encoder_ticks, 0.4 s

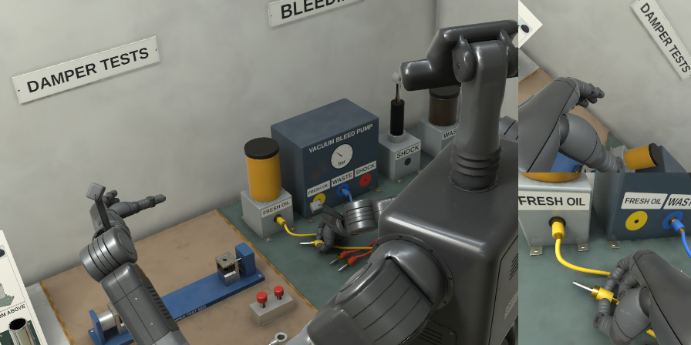R joints 17 44 -45 94 0 -59 114, 486 -307 -2, 36 27 -90, 60 -80 0, 2, tips 17 35 105, 18 59 108, 7 45 63, -10 41 57, -22 41 51. L joints 39 25 -9 94 68 -61 66, 589 141 387, 14 -97 -17, -96 -18 21, 96, tips 15 12 123, 21 -106 124, 4 -106 125, -13 -107 122, -28 -104 102. Torso joints 395. Base. Camera -305 806 1124, 55 -63 -54, -79 -61 -8
2241,2547,1535,3121,2048,1378,3349,2,17,35,105,18,59,108,7,45,63,-10,41,57,-22,41,51,2486,2331,1947,3122,2818,1353,2794,96,15,12,123,21,-106,124,4,-106,125,-13,-107,122,-28,-104,102,395,0,0,2048

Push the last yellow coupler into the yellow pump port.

2225,2567,1541,3152,2052,1369,3354,0,20,56,92,23,38,94,7,45,63,-10,42,57,-21,41,51,2486,2331,1947,3122,2818,1353,2794,96,15,12,123,21,-106,124,4,-106,125,-13,-107,122,-28,-104,102,395,0,0,2048
